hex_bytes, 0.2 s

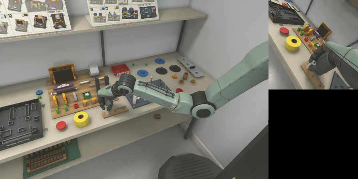R -112 680 607, 0 100 0, -75 0 66, 7, tips 20 42 149, 31 67 150, 7 68 150, -13 48 72. Base. Camera 747, 4 67 75, 100 -6 0

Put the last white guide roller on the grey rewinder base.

7ED7FE71A8017FF80EFFF7FF80D7F38008008008008008008008087E8800800800
